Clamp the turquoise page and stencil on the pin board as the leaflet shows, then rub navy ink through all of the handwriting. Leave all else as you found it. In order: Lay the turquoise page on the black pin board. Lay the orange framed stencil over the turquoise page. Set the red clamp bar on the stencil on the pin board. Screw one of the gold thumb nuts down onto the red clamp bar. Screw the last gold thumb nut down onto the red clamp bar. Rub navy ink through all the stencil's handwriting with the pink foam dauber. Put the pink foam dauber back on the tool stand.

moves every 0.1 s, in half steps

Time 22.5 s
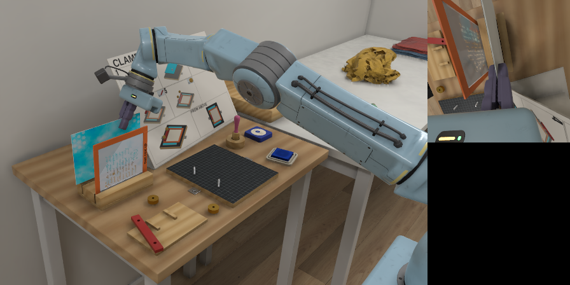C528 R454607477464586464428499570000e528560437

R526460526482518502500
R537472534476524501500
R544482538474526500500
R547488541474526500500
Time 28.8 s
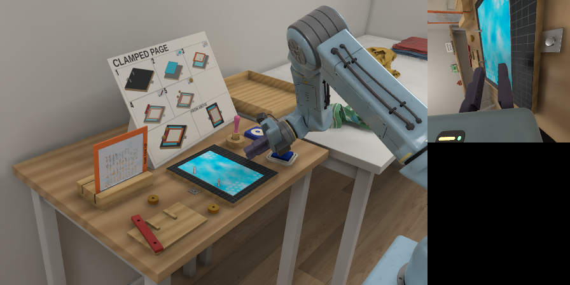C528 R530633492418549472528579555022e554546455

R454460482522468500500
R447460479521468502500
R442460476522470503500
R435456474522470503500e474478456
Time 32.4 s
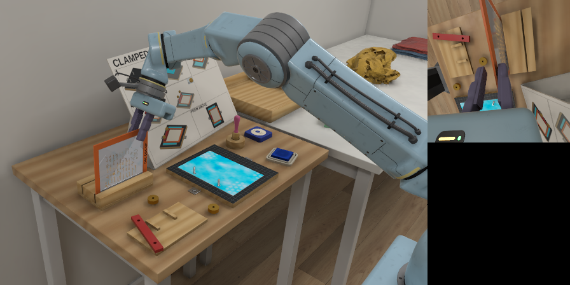C528 R462609466469586461426503567019e529545425

R501500498
R501500498500500500481
hold
hold
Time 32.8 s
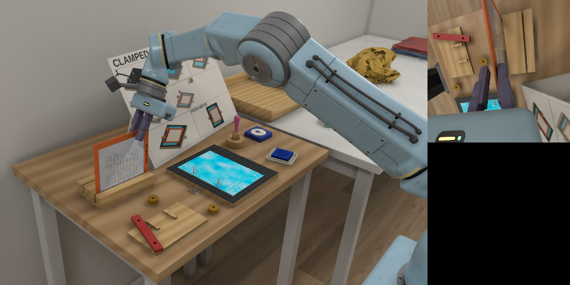C528 R463609466468586461426503567008e529545425

hold
hold
hold
hold
hold
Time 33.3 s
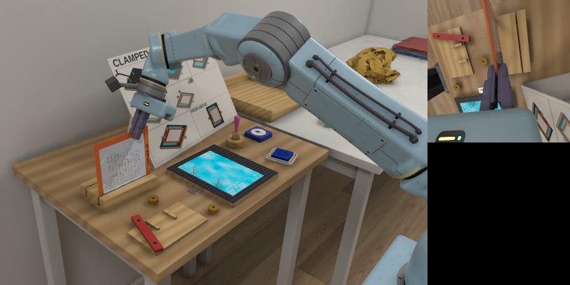C528 R463609466468587461426503567002e529545424

R500474500
R501450503
R502446504496504499500
R506460506488510500500
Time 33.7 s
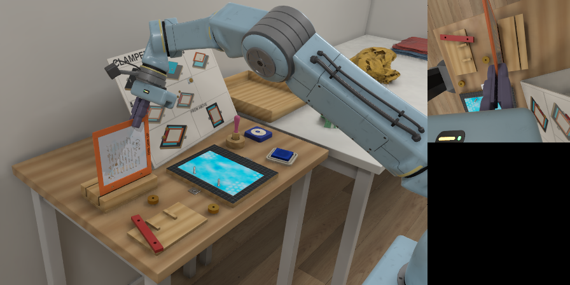C528 R463601467468586460427504568002e531543425

R512472508479518499500
R522484510475524498500
R530496513472526499500
R536502514472524499500
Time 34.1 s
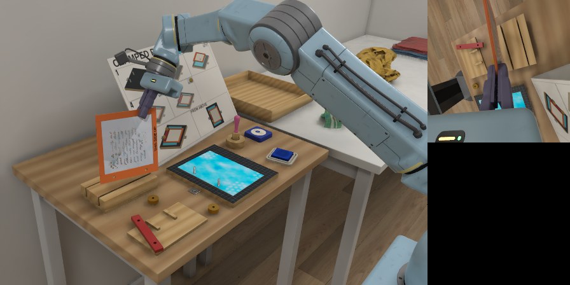C528 R467597468462579452439518577002e534541428

R544508517471524497500
R546510518471526497500
R550512518472526499500
R553516521472524499500
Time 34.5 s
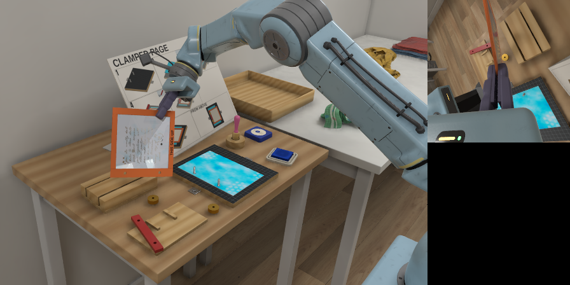C528 R477599472452568444455536582002e539538433

R556518520472524499500
R556518520473526497500e517498521
R558518521473526497500
R557520523472524499500
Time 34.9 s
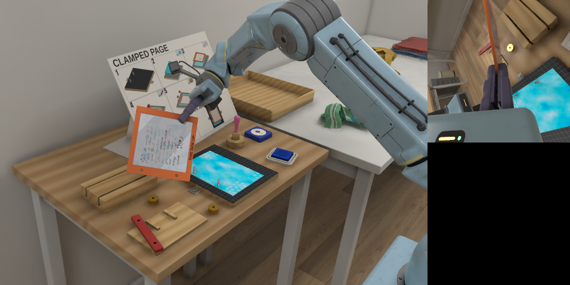C528 R490603476442557441471553580002e543537438

R561520523471524497500
R561520523471526497500
R560520522472526499500
R561520523473526497500
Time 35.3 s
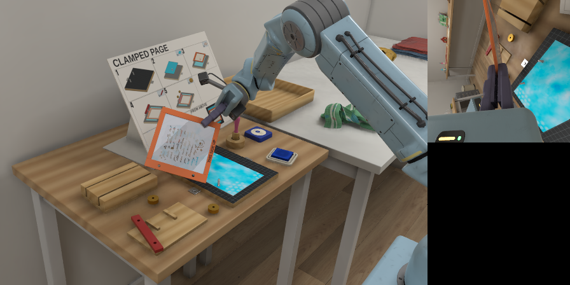C528 R503608481431545443487570570002e549538445

R563522524473526497500
R563522524472526499500
R558524524472524499500
R555524522472524499500
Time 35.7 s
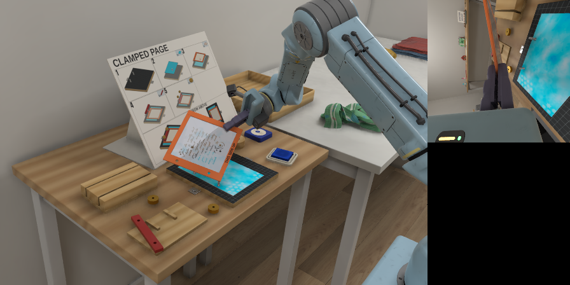C528 R515612486422536448499582558002e556540452

R551524521471526497500
R546524521472526499500
R538526518475524498500
R532526514475522498500
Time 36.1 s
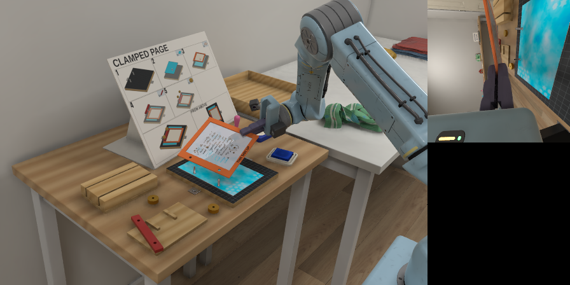C528 R526617490414527457509592539002e561544458

R522524510479518499500
R514522507482516498500
R507518504487514498500
R504516505488510500500
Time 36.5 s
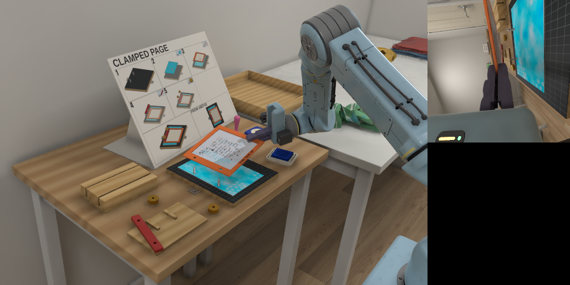C528 R530622492409522466515596523002e561547461

R502516504493506500500
R502512501e492512502
R499508497
R498508499
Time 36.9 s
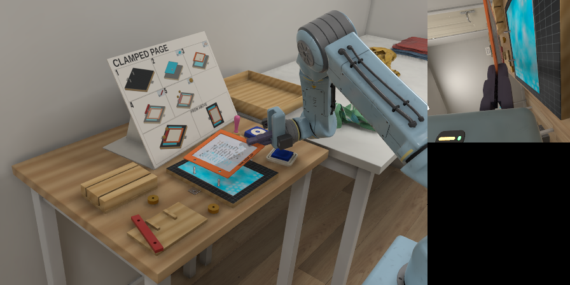C528 R530625493407521469516597518002e560550462

hold
hold
hold
R501504498507500497500
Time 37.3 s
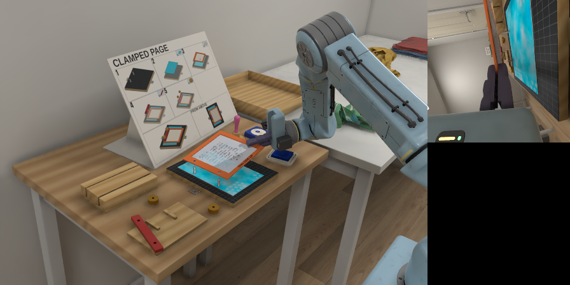C528 R530626493407521469516597518002e560550462

R499508497512502496500
R499508497
R500508500503500499500
R502508501
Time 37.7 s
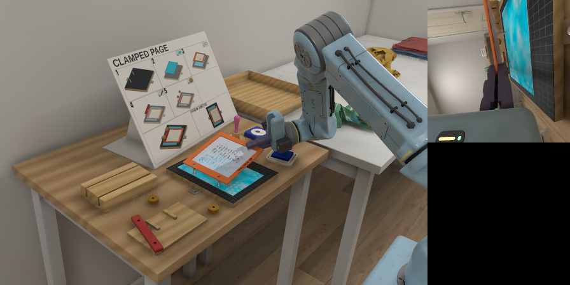C528 R530628492408524470518596523002e558551461

R500508500
R500512500
R500516500
R500516500
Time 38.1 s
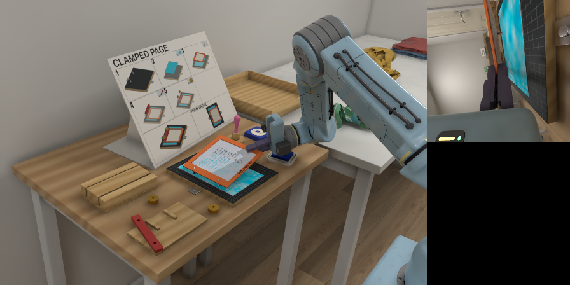C528 R530630492408524470518596523002e558552462

R500512500500500500516
R500508500
R500502500
hold
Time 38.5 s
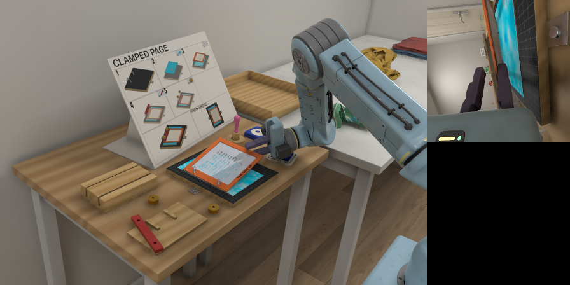C528 R530632492408524470518596523022e558554463

hold
hold
R502506504505500496500
R506514506509500489500
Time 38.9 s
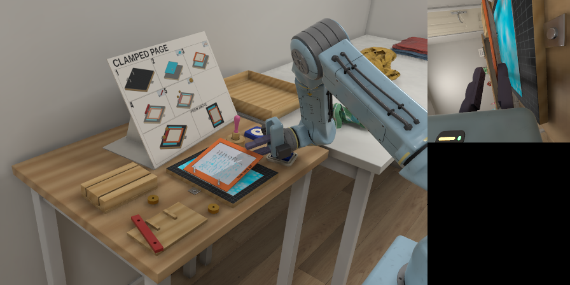C528 R531633493408527471520595526022e558554463

R510520511516500482500
R512524515521500478500
R517518521522500481500
R516504520518500483506
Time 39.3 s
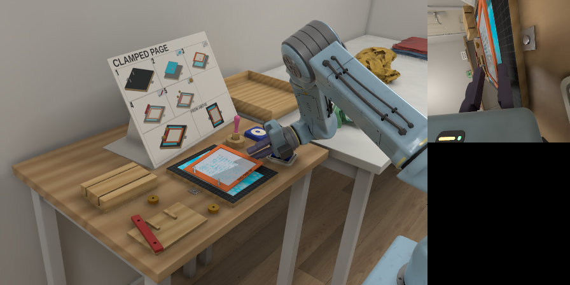C528 R534637496413544476533586539022e553555460

R501478498517500478500
R479458470514502471500
R457458441514502468500
R446472426512500467500e414464372
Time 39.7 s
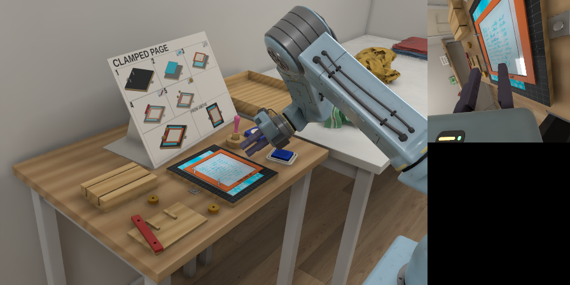C528 R528629488425563482550573547028e542546444

R438480419509500468500e415478363
R438486416508502469500e426488361
R437492413508502469500e437498356
R437496413507502471500e447508358
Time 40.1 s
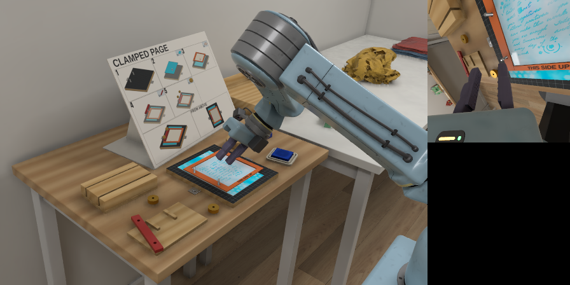C528 R515627470441580487566556550028e526543414

R436498412507500471500e457516357
R434498414507500471500e467522361
R436500415506500473500e475530367
R437502413506502473500
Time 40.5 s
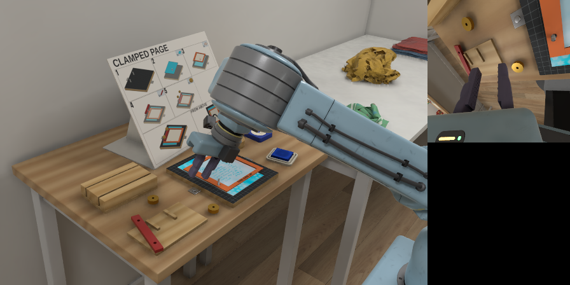C528 R501626452459591492576539552028e518547384

R437504413507502471500
R437504413507500471500
R441508416506500468500
R442510417506500468500
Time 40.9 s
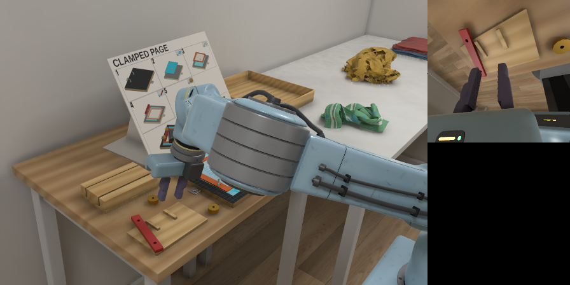C528 R487628434482598497583517553028e517556360

R450514427505500470500e499550440
R460518440505498474500
R477518466503498481500
R489514483500500488500
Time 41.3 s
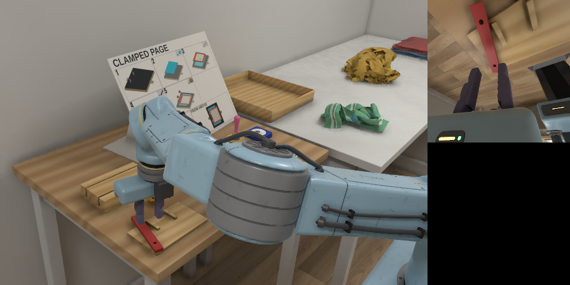C528 R480631423499600500584501554028e517565350

R498508496501500496500
R500502500
R500500500
hold
R500504500
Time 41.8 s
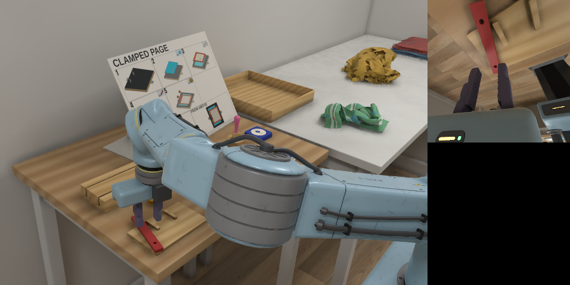C528 R480632423500600500584500554028e517566350

R502518501
R504534501498502499500
R503540499
R500538500
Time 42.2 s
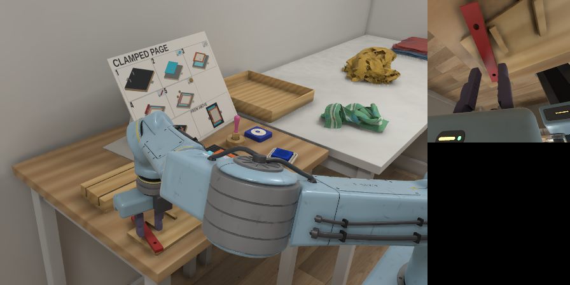C528 R480639422500600499584500554028e516570350

R498528499
R498518499
R495508497
R495502497
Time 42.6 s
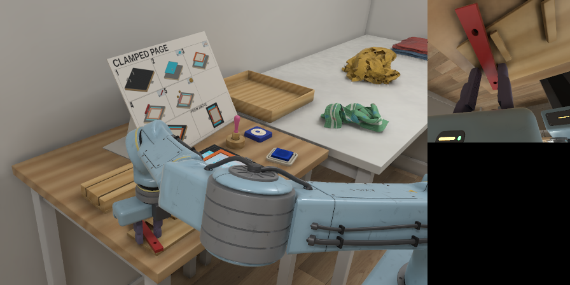C528 R479642422500600499584500554028e515573350

R497500498
hold
R498500499500500500472
hold
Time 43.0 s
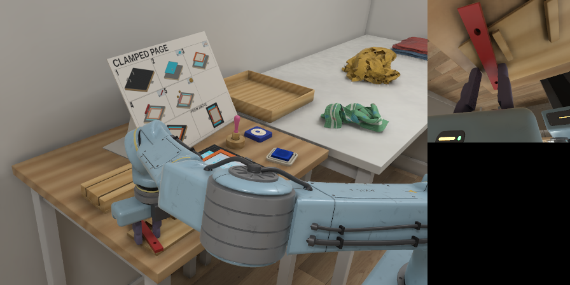C528 R479642422500600499584500554025e515573350

hold
hold
hold
hold
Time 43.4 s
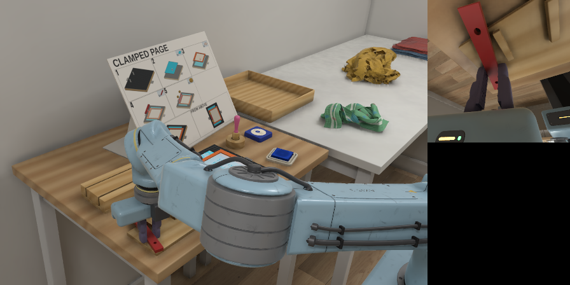C528 R479642422500600499584500554017e515573350

hold
hold
R504476508500498500500
R511452519500494500500
R526448544500488500500
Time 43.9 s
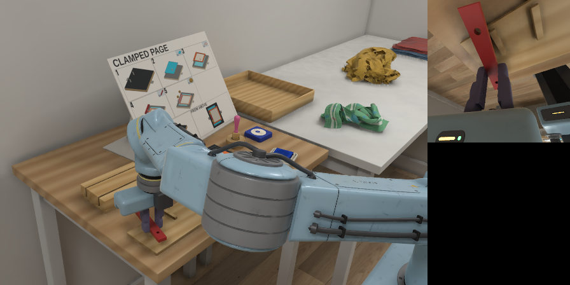C528 R480637424500600500583500555017e515569352

R539458568500484500500
R548468584500486500500
R549476589500490500500e494472568
R549482589500492500500e493480569
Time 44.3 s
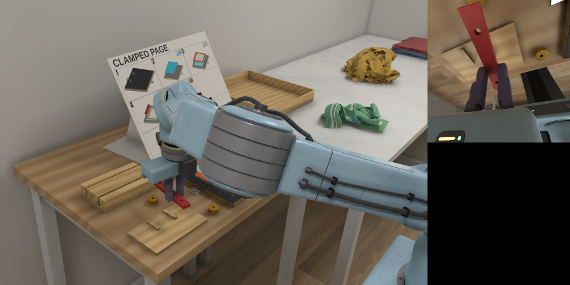C528 R491629443500600499577500564017e515560364

R550486588500490500500
R552490589500490500500
R550496588500490500500
R549502589502488501500
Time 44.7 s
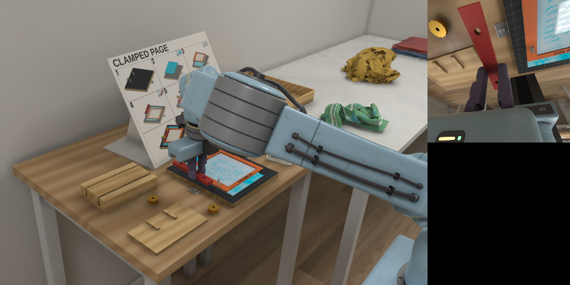C528 R502627462500600499572501570017e514556381

R548510584502486501500
R536520562500486500500
R520524535500490500500
R507522514501494498500
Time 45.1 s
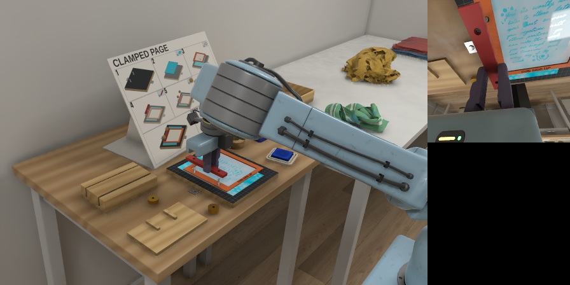C528 R509632473500600499565500576017e515556395

R502514504
R500508500
R500506500
hold
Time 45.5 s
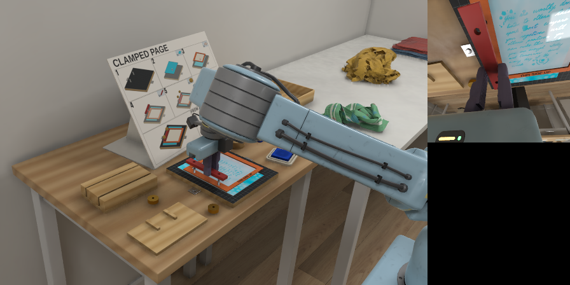C528 R509634474501600500565500576017e514558395

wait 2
R502502501
R502504501
R502506501
R500506500
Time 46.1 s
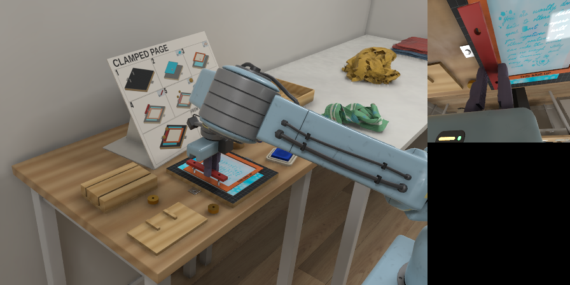C528 R509635474501600500565500576017e514558396

R500508500
R500510500
R500512500
R500514500
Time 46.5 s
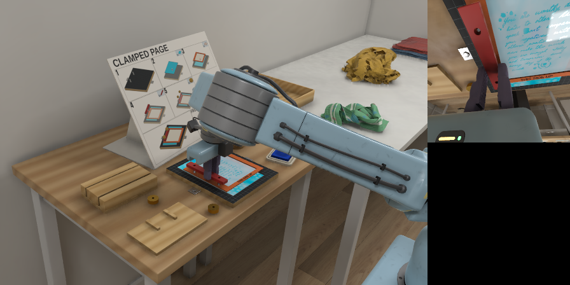C528 R509637474501600500565500576017e514560396

R500514500
R500512500500502500512
R500508500
hold
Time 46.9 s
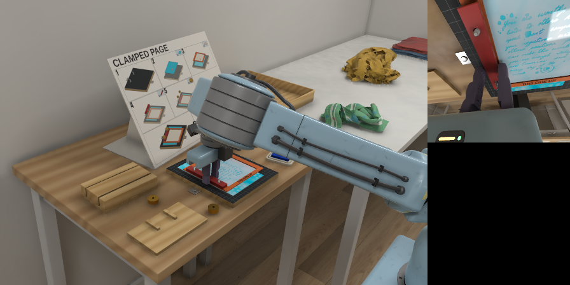C528 R509639474501600500565500576027e513561396

hold
hold
hold
R502488501
R503476502500496500507
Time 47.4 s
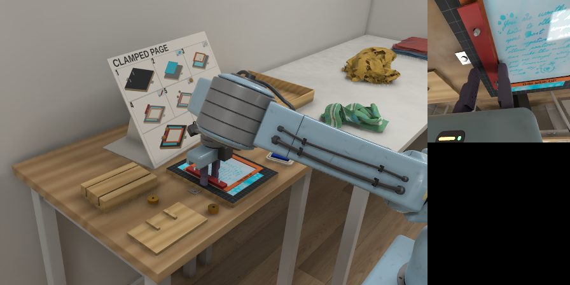C528 R509639474501600500565500576029e513561396

R503466502500476500500e511474502
R501466498500454500500
R500474493500426500500
R502486487500406500500
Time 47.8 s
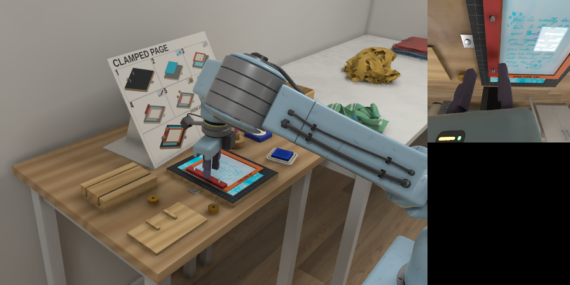C528 R510632474501600500544500590036e517552397

R500496481500398500500
R499496476499394502500
R501496472499394502500
R503498471500396500500e529452503
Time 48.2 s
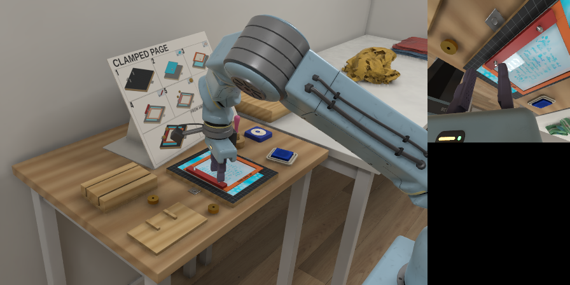C528 R510631468500600500460500592036e523540398

R501500465500394500500e529454500
R501500462500396500500
R504500462500394500500
R502500461500396500500
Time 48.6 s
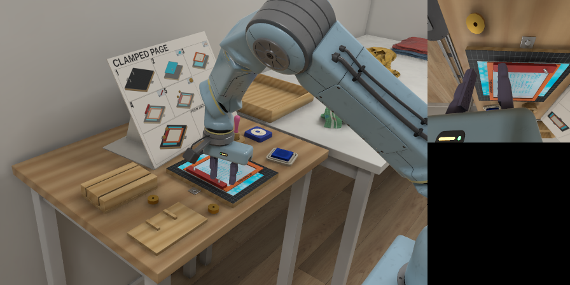C528 R511631460500600500406500535036e531530399

R501500462500396500500
R502500461500394500500
R504502462500396500500
R502502463500396500500
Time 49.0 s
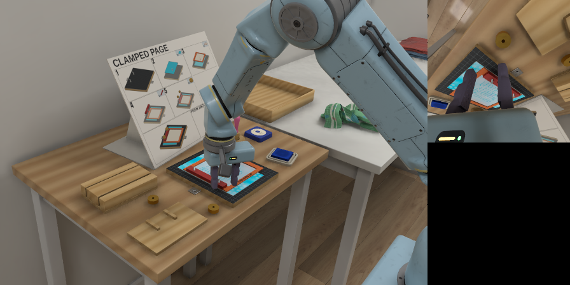C528 R511631452500600500409500458036e538522402

R501504465500394500500e527478513
R501504469502396501500e523482515
R502504475502398501500e525484521
R503506478499398502500e522488524
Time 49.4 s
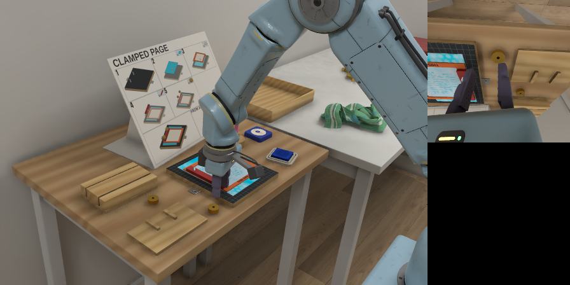C528 R511632445500600500467500406036e544518406

R501508484500408500500e518494524
R499506490500422500500e514496523
R499504494500446500500
R501504498500468500500
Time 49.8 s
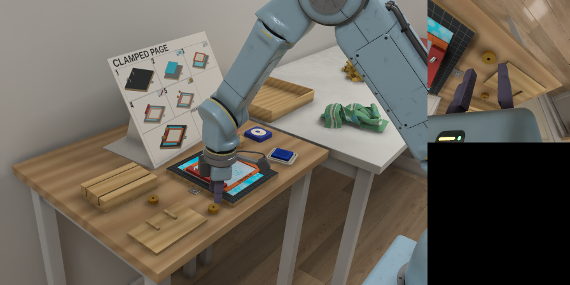C528 R511634443500600500524500403036e547517411

R501502498500484500500
hold
hold
hold
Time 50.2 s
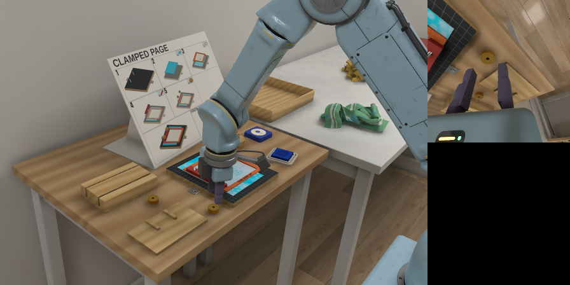C528 R511634443500600500531500405036e547517412

R501510503500492500500
R501520503500484500500
R501522503500480500500
R501522503503480499500
